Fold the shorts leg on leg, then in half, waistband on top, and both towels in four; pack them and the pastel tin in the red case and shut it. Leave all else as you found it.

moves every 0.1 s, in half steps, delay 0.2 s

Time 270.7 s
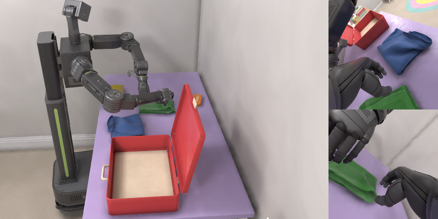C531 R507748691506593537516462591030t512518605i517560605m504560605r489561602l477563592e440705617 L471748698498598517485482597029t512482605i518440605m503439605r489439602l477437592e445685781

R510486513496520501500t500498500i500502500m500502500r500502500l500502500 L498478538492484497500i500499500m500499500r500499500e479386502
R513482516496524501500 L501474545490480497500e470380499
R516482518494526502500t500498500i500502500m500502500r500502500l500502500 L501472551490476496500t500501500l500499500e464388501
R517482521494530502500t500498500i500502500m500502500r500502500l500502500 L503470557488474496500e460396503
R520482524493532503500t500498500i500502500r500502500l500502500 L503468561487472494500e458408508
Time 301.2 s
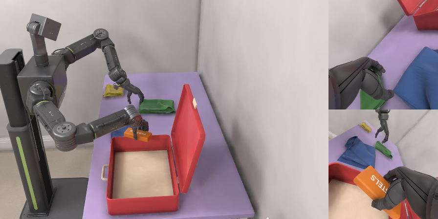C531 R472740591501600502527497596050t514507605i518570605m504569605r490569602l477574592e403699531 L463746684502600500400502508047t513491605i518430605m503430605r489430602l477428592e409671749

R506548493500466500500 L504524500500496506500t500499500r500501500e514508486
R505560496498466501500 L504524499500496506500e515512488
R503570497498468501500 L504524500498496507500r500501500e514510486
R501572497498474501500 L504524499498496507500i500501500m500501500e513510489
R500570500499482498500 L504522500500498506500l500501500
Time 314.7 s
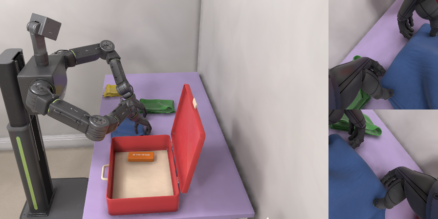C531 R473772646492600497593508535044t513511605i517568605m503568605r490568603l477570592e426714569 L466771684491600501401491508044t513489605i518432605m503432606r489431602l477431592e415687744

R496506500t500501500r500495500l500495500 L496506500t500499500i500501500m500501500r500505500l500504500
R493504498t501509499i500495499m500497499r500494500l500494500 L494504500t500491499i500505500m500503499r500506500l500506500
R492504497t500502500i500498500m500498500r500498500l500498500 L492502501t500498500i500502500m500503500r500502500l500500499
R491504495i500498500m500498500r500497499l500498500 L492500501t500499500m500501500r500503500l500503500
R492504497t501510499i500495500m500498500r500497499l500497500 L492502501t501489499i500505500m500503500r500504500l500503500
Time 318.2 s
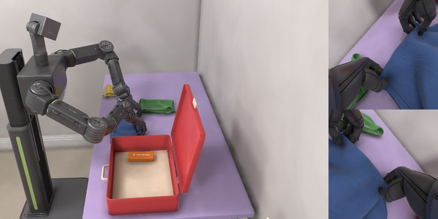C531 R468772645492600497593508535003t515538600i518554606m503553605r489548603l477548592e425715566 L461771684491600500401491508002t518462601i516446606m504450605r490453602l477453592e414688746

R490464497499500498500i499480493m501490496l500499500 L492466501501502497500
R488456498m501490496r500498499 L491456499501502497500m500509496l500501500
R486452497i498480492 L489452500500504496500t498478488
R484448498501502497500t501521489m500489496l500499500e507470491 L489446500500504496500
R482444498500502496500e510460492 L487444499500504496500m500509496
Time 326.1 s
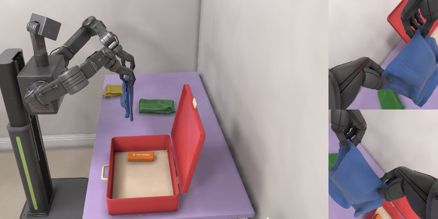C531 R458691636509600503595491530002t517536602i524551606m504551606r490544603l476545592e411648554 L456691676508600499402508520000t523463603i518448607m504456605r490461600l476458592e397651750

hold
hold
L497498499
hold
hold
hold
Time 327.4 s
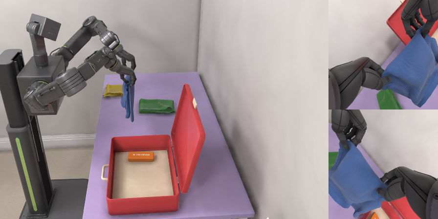C531 R459690629509600502595491530002t517536602i524551606m504551606r490544603l476545592e411648547 L458690669509600498402509520000t523463603i518448607m504456605r490461600l476458592e399650742

B499451499
B499445499
B499439500
B500435500
B499432499
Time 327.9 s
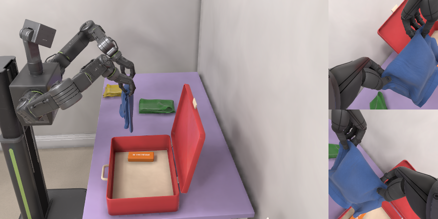C531 R460690601509600502595491530002t517536602i524551606m504551606r490544603l476545592e411648520 L458690641509600498402509520000t523463603i518448607m504456605r490461600l476458592e399650715

B499431499
B499431499
B499431500
B499433500
B499436500
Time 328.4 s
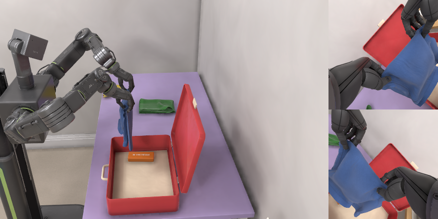C531 R461690564509600503595491530002t517536602i524551606m504551606r490544603l476545592e412648483 L459690604509600498402509520000t523463603i518448607m504456605r490461600l476458592e400650678

B499441499
B499447499
B500453500
B500460500
B500469500
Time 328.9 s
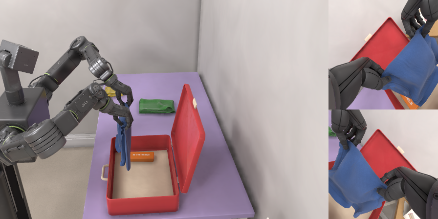C531 R462690532509600503595491529002t517536602i524551606m504551606r490544603l476545592e413648452 L460690572509600499402509520000t523463603i518448607m504456605r490461600l476458592e401650648

B499478500
B499487500
hold
hold
hold
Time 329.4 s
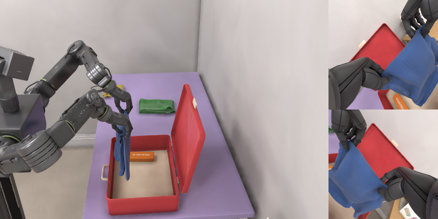C531 R462690522509600503595491529002t517536602i524551606m504551606r490544603l476545592e413648442 L460690562509600499402509520000t523463603i518448607m504456605r490461600l476458592e401650637

hold
hold
hold
hold
hold
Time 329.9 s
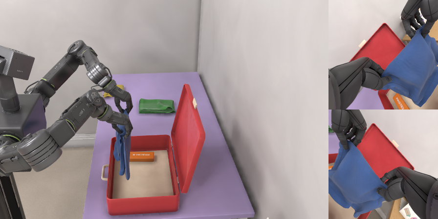C531 R462690523509600503595491529002t517536602i524551606m504551606r490544603l476545592e413648442 L460690563509600498402509520000t523463603i518448607m504456605r490461600l476458592e401650637

hold
hold
hold
hold
hold
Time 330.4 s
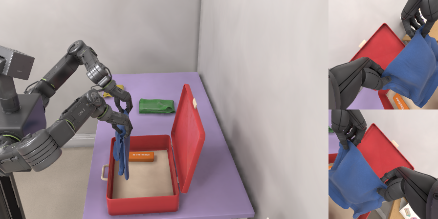C531 R462690523509600503595491529002t517536602i524551606m504551606r490544603l476545592e413648442 L460690563509600498402509520000t523463603i518448607m504456605r490461600l476458592e401650637

hold
hold
hold
hold
hold
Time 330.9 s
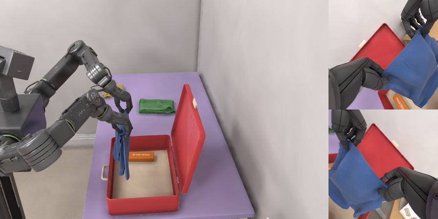C531 R462690523509600503595491529002t517536602i524551606m504551606r490544603l476545592e413648442 L460690563509600498402509520000t523463603i518448607m504456605r490461600l476458592e401650637

hold
hold
hold
hold
hold
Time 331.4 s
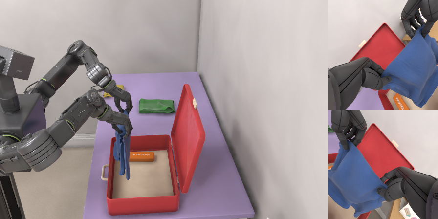C531 R462690523509600503595491529002t517536602i524551606m504551606r490544603l476545592e413648442 L460690563509600498402509520000t523463603i518448607m504456605r490461600l476458592e401650637

hold
hold
hold
hold
hold
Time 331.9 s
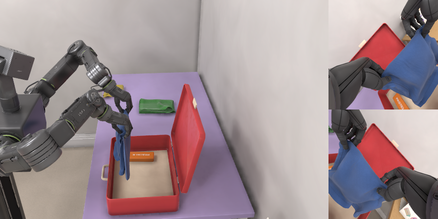C531 R462690523509600503595491529002t517536602i524551606m504551606r490544603l476545592e413648442 L460690563509600498402509520000t523463603i518448607m504456605r490461600l476458592e401650637

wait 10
R498506501 L497506499
R500514500 L497514499
R500522500 L498522501
R500526500 L498526501
R500528500501500502500 L498530501501500502500
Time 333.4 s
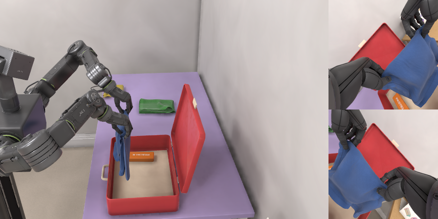C531 R462691523509600503595491529002t517536602i524551606m504551606r490544603l476545592e413649442 L460691563509600498402509520000t523463603i518448607m504456605r490461600l476458592e402651638

R500532500 L498532501
R501536502499500503500 L498534501
R501538502 L498538501
R501540502 L498540501501500502500
R500542500 L496542501
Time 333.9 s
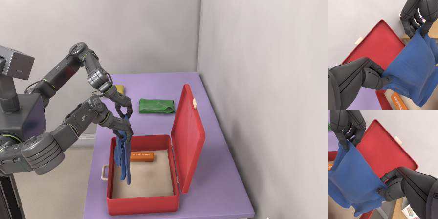C531 R463698523508600502595492529002t517536602i524551606m504551606r490544603l476545592e415652442 L461698563508600499402508520000t523463603i518448607m504456605r490461600l476458592e403654638

R498544501501500502500e512516504 L496544501499500503500
R498546501e512516504 L498546501
R498546501499498503500e513516506 L498546501501500502500
R498546501499498503500e513518506 L497548499501500502500
R494546500498500505500 L493546498501500504500e511512496
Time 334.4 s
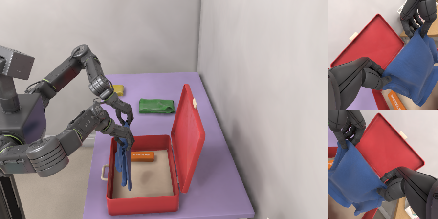C531 R463707523507600502595493529002t517536602i524551606m504551606r490544603l476545592e418655442 L461707563506600498402507520000t523463603i518448607m504456605r490461600l476458592e405658639

R487546499498500507500 L487548499501500508500e511510496
R474544500497500510500 L474544500503500512500
R464546497496500512500 L465544499503500514500
R467550498496500512500 L467550498503500512500
R478554500 L478554498501500508500
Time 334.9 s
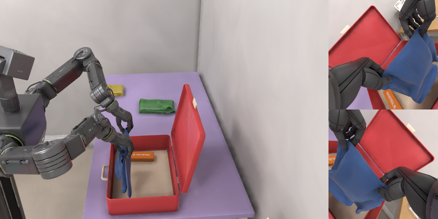C531 R461717523502600500595498530002t517536602i524551606m504551606r490544603l476545592e420658443 L458717563502600500402502520000t523463603i518448607m504456605r490461600l476458592e407660638

R494556500 L493556498
R506556500500500500500 L506558500500500500500
R521556498501500497500 L520556501
R530552501502500495500e517530510 L530552501499500496500e520528490
R537550501 L538550502500500494500e521528487
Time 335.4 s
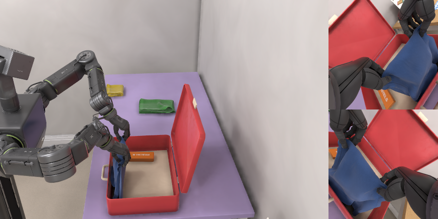C531 R458728523497600499595503530002t517536602i524550606m504551606r490544603l476545592e423664444 L456728563497600501402497520000t523463603i518449607m504456605r490461600l476458592e411665638

R539548502502500495500 L542548503e521528487
R541546501502500495500 L542544503500500494500e520526486
R541544501502500495500 L541544501498500494500
R541542501502500495500 L539542502498500494500
R541538501502500495500m500488495 L539540502498498494500
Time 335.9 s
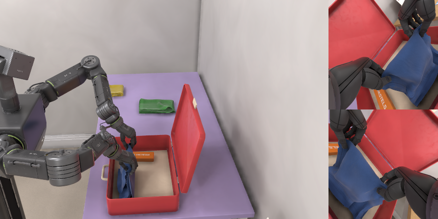C531 R466738523500600500595500530002t517536602i524550606m504551606r490544603l476545592e427670447 L464738563500600500402500520000t523463603i518449607m504456605r490461600l476458592e414670635

R539538500502500495500 L539538502
R539536500500500496500t500525486 L539536502500500494500
R537536501500500496500 L537534501
R535534501500500496500 L535534501500500494500
R533532502502500495500 L533532502
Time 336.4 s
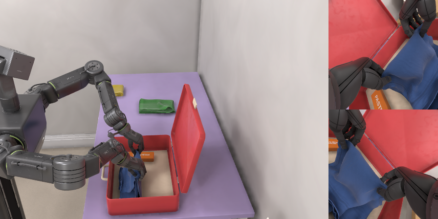C531 R475746524503600501595497530002t517536602i524550606m503551606r490544603l476545592e429676449 L473746564503600499402503520000t523463603i518449607m504456605r490461600l476458592e418676633

R530530501502500495500e510524513 L531532503499500496500
R530530499e508518516 L529528502499500496500
R528528500500500496500 L526528500499500496500e513518484
R526526500500500496500 L524526501
R522522500 L524524501
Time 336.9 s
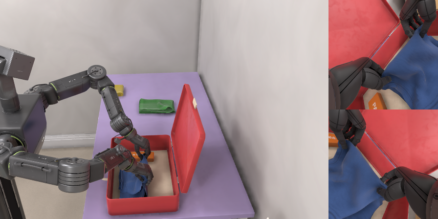C531 R482753524506600502595494530002t517536602i524550606m503551606r490544603l476545592e431680452 L480753564506600499402506520000t523463603i518448607m504456605r490461600l476458592e420681630

R519522499501500497500 L520522501500500496500
R518518502 L519518499
R515516500501500497500 L515516500
R513514501501500497500 L513512499
L509508501
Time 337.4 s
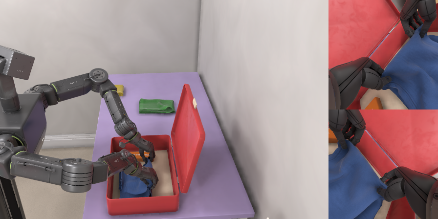C531 R487758524507600502595492530002t517536602i524550606m503551606r490544603l476545592e432683454 L484758564508600499402508520000t523463603i518448607m504456605r490461600l476458592e422684628

L504504499499500498500
hold
hold
hold
R504512499 L503510501
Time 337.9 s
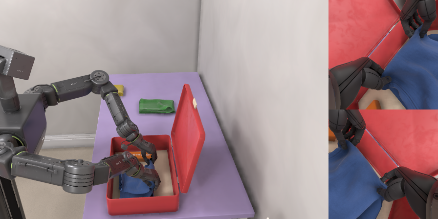C531 R489760524508600503595491530002t517536602i524550606m503551606r490544603l476545592e433684455 L486760564509600498402509520000t523463603i518448607m504456605r490461600l476458592e422685628

R510522498 L509520501500498500500
R513530499 L513528499
R513530499 L513530499
R511526500 L511528500
R509522501 L509520501
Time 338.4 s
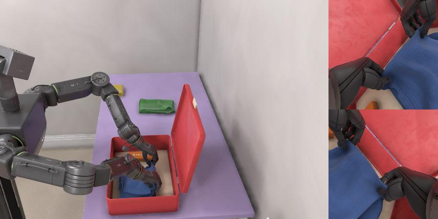C531 R491764524508600503595492530002t517536602i524550606m503551606r490544603l476545592e433687456 L488764564508600498402509520000t523463603i518448607m504456605r490461600l476458592e423688626

L504512500
hold
L500502500
hold
hold
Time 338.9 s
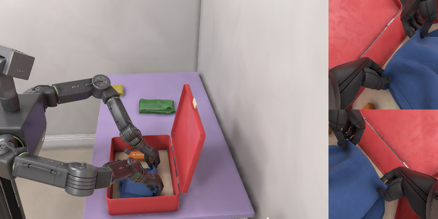C531 R492767524508600503595491530002t517536602i524550606m503551606r490544603l476545592e434689457 L490767564509600498402509520000t523463603i518448607m504456605r490461600l476458592e424690625

hold
R502500499t500523488i493483493m501489495 L502500499t494477487i499521491m500506496r500499500l500499500
R506500500t498511496i493489496m500493497r500503500l500503500 L506500500500502500500t492488495i499514495m499502499r500496501l500496500
R508500499501500497500t496494501i495499498m500502498r500510500l500509500 L508500499499502498500t491507501i501501498m499492501r500489502l500489500
R508498499500500496500t497492502i497499499m500500499r500507499l500507500 L506500500t491508502i502503499m499495501r500491502l500493500
R508496499t498486501i498505499m500506499r500509499l500509500 L506498500499500496500t489513501i502497499m500491500r500489501l500492500e505498491
R508496499501500497500t498491501i499503500m500503500r500503500l500504500 L506496500t492508500i501499499m500496500r500496500l501497500e505498491
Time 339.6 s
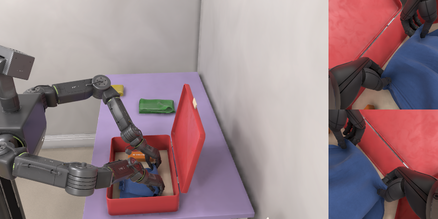C531 R493767524509600503595491530008t514531604i518551605m503552605r490551602l476551592e434690458 L491767564509600498403509520007t517469604i517449606m503450605r490452602l476449592e424690624

R507496502501500497500t499489500i499508499m500507500r500507500l500508500 L507496502499500496500t494511499i501493499m500493500r500493500l500492500
R507496502502500495500t500494500i500506500m500506500r500507500l501507500 L507494502499500496500t497513499i501490499m500493500r500492500l500491500
R509494501502500493500 L509492501500500494500t500508500i500493500
R511490500m500502500l500503500 L511490500500500494500t503501501
R513486499 L514486499t503497501i499500501
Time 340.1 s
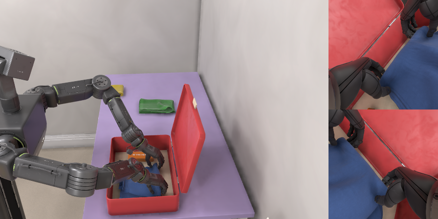C531 R496766525512599504595488530030t512518604i517560605m503560605r490560602l477562592e434691458 L493766565511599497403512520032t509485604i518439604m503440605r490440602l477439592e424690624

R515480500501500497500 L515482500t502494500m500501500r500504500l500504500
R513472501e503480507 L515472500t501498500m501500500r500499500l500499500
R511462500 L511462500m500499500r500499500
R500446500 L500446500m500499500
R488436498 L489436500t500501500r500499500
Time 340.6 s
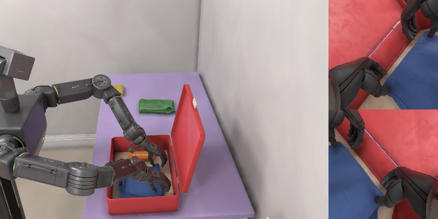C531 R499762525514599504594486530031t512517604i517561605m503561605r490561602l477563592e434688458 L496762565513599497403514520029t512481604i517439605m504440605r489440602l477438592e425688624

R484440498500498500500 L483440500
R483452496499496503500i500501500m500501500r500501500l500501500 L482450503501498502500t500501500m500499500r500499500
R481462497500496504500 L480456504500498504500t500501500e492464507
R481462495498494505500t500499500m500501500r500501500 L479454506500498506500t500502500i500499500m500499500r500499500l500499500
R476458494498492505500e492462490 L472450511501498508500r500499500
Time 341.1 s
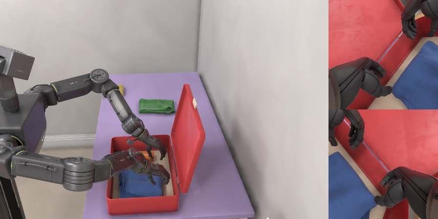C531 R497752524513599504594487531031t512517604i517561605m503561605r490562602l477564592e433681455 L494751565513599497403513519031t512482604i517439605m503438605r489438602l477437592e423681626

R471450492498490505500t500498500i500502500m500501500r500501500l500501500 L467444513503498507500t500502500i500498500m500498500r500498500l500498500
R467446492497490508500r500501500 L459442516501496508500
R464444491497488508500t500498500m500502500r500502500l500502500 L456440520502496510500t500502500i500498500m500498500r500498500l500498500
R462444491497486508500 L453442523502496510500
R460444490497484508500t500498500i500502500m500502500r500502500l500502500 L449444524502496510500t501502500i500498500m500499500r500498500l500498500
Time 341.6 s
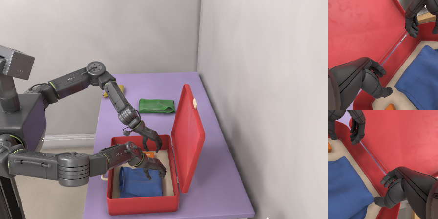C531 R491742523508600503592491537035t512515604i517563605m503563605r490563602l477565592e430673452 L487741568508600498402508517035t512485604i517437605m503436605r489436602l476435592e419673631

R460446490496482510500 L446446526502498510500r500499500
R459448488496480510500m500502500r500502500l500502500e477462481 L445450528502498510500m500499500r500499500e461468533
R460452490495478509500 L443456531501498508500t500501500i500499500m500499500r500499500e461472531
R461456489497478508500t501499500i500501500 L446462532501496508500t500501500i500499500m500498500l500499500
R464460491496480506500 L450466531503496507500m500499500r500499500
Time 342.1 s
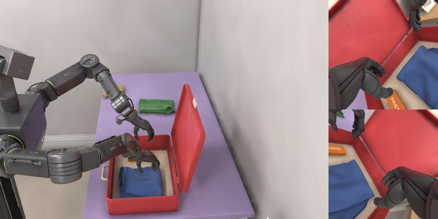C531 R483732521502600501587498549039t512514604i517565605m503566605r490566602l477568592e425665447 L477730573501600499401502515039t513486604i517435605m503435605r489434602l476433592e411666638

R467466492496482506500t500498500i500501500m500501500r500501500l500501500 L453472529503498507500t500501500i500499500m500499500r500499500l500499500
R472472494496484506500 L460478524502498506500
R476478494498488505500 L467482520
R486484497499492503500 L477488513
L487494505499500503500
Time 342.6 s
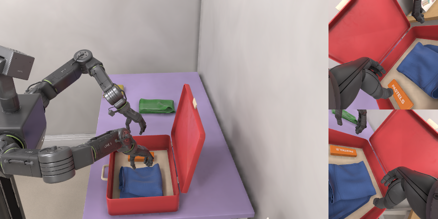C531 R477725519498600498581503559042t513512604i517566605m503567605r489567602l477569592e422662443 L468725579498600500401497514041t513487604i517434605m503433605r489433602l476432592e403664644

hold
hold
R497500499
L498498501
B500502500
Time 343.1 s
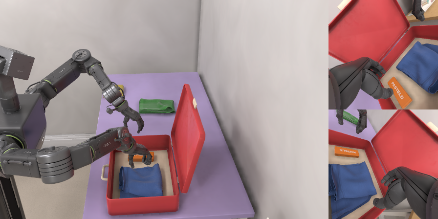C531 R476724519498600498579503561042t512512604i517566605m503567605r489567602l477569592e421662442 L467724580496600500401496514041t513488604i517434605m503433605r489433602l476432592e402664645

B501506502
B502512504
B503518505
L500500504500500500500 B504525507
B505531509
B506537511
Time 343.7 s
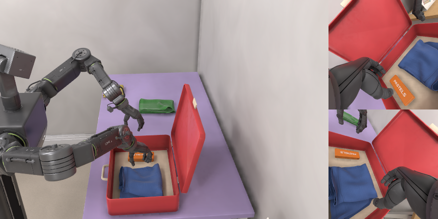C531 R477724526498600498579503561042t512512604i517566605m503567605r489567602l477569592e424662451 L467724587496600500401496512041t513488604i517434605m503433605r489433602l476432592e401664653

B507542512
B508548513
B508552515
L497500503 B509557517
B509560518
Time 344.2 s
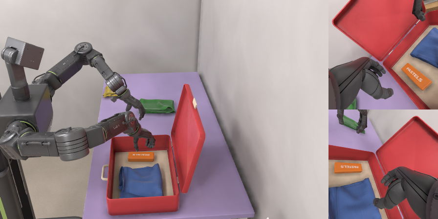C531 R480724554498600498576503565042t512512604i517566605m503567605r489567602l477569592e430662479 L467724615496600500400496508041t513488604i517434605m503433605r489433602l476432592e399664679

B510564518
B510566519
B511569520
B511570520
B511572520
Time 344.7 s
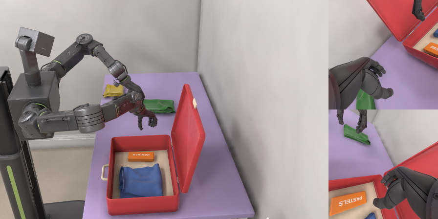C531 R481724598498600498571503570042t512512604i517566605m503567605r489567602l477569592e437662520 L464724657496600500400496501041t513488604i517434605m503433605r489433602l476432592e392664718

B511572521
B511572521
B510571521
B510570520
B510568520
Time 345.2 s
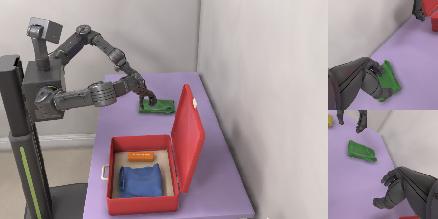C531 R480724647498600497566503575042t512512604i517566605m503567605r489567602l477569592e441662566 L458724705496600499400496494041t513488604i517434605m503433605r489433602l476432592e381664760

B510566519
B510563518
B510559517
B509555516
B508551515
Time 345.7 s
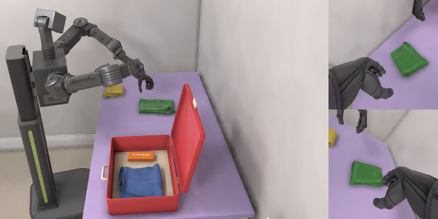C531 R475724693499600497560503580042t512512604i517566605m503567605r489567602l477569592e442662608 L449724749496600499401496486041t513488604i517434605m503433605r489433602l476432592e369664797

B507546513
B506541512
B506535510
B505529508
B504523507
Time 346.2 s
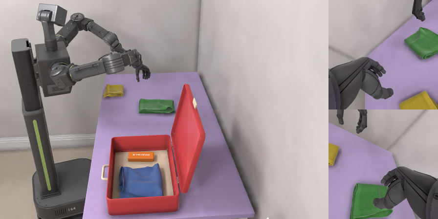C531 R469724725499600497556503583042t512512604i517566605m503567605r489567602l477569592e441662636 L441724780496600499402496481041t513488604i517434605m503433605r489433602l476432592e358664822

B503517505
B502511503
hold
hold
hold
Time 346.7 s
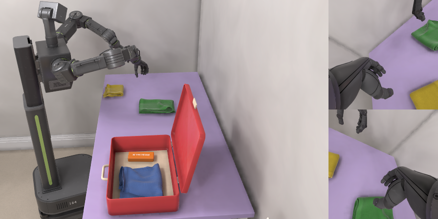C531 R467724737499600497555503584042t512512604i517566605m503567605r489567602l477569592e441662646 L437724791496600499402496480041t513488604i517434605m503433605r489433602l476432592e355664830

hold
hold
hold
R508502499500496500500 L494504491500502500500
R518506497500492500500i500501500 L493510483
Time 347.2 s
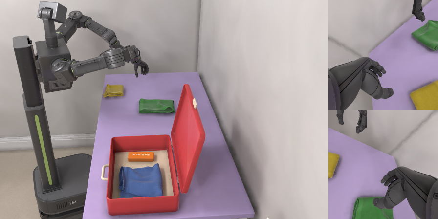C531 R467724737499600497555503584042t512512604i517566605m503567605r489567602l477569592e441662646 L437724791496600499402496480041t513488604i517434605m503433605r489433602l476432592e355664830

R531512496498488501500 L490520474500504500500
R538516498498484501500 L487526468501506502500
R544524498498480501500 L485534463501508502500
R549528498498476501500r500501500l500501500 L485538461499508503500m500501500
R552534496498474501500 L484544459499510503500
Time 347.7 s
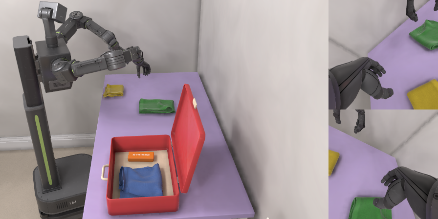C531 R472726736498600496548504587042t512512604i517567605m503567605r489567602l477569592e442666647 L436727787496600499402496482041t513488604i517434605m503433605r489433602l476432592e357665830

R552540496498472501500 L482548460499510503500i500501500r500501500
R551546497496470501500 L483554462501512502500
R549552498496470501500t500499500m500501500 L484558465499512503500t500499500l501500500e528520493
R542556498496468501500 L487560473499510503500
R536560499497470499500 L490562480499510503500i500501500l500501500
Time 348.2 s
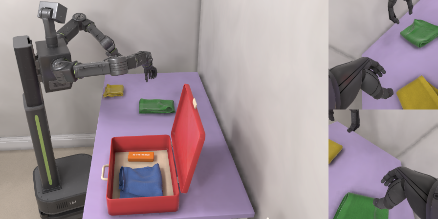C531 R483734736498600494531507595043t512512604i517567605m503567605r489568602l476569592e446676651 L433737779494600499401494489040t513488604i517434605m503434605r489434602l476432592e362669829

R530562499497472499500 L492562486
R522562500497478499500e507546538 L494562490501504502500t500499500
R517562500497482499500 L495560493501504502500m500501500
R513562499497486499500 L496558495
R510560498497488499500 L497554497
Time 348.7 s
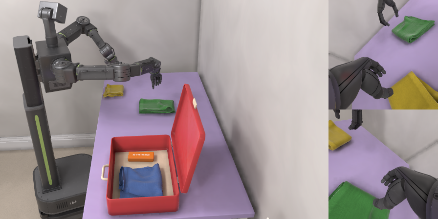C531 R490746736499600491512509599044t512511604i517567605m503568605r489568602l476569592e447687658 L431750776492600500400492494039t513487604i517435605m503434605r489434602l477433592e366675828

R506556500498490501500 L497548497r500501500
R504550499500492500500 L499540496e517518493
R500540500500494500500 L499532498500500500500e513514495
R499526498 L497522499
hold
